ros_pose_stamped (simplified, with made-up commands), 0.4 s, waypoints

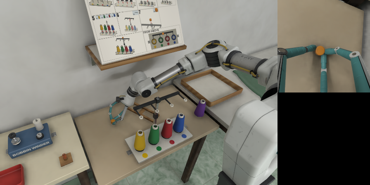R 621 186 15, 14 51 -85, 97 -26 0, 16, tips 0 -28 200, 6 5 199, -6 4 199. Camera -61 409 787, 68 -38 -63, -48 -88 2
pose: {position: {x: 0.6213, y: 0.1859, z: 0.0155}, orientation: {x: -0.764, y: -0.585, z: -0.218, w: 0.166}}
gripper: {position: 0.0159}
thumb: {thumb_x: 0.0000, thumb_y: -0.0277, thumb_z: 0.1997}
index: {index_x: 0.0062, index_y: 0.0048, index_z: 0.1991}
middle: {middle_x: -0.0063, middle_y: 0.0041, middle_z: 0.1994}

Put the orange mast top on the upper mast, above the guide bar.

pose: {position: {x: 0.6211, y: 0.1854, z: 0.0209}, orientation: {x: -0.764, y: -0.585, z: -0.218, w: 0.166}}
gripper: {position: 0.0104}
thumb: {thumb_x: 0.0000, thumb_y: -0.0142, thumb_z: 0.1960}
index: {index_x: -0.0092, index_y: -0.0058, index_z: 0.1924}
middle: {middle_x: 0.0089, middle_y: -0.0055, middle_z: 0.1927}
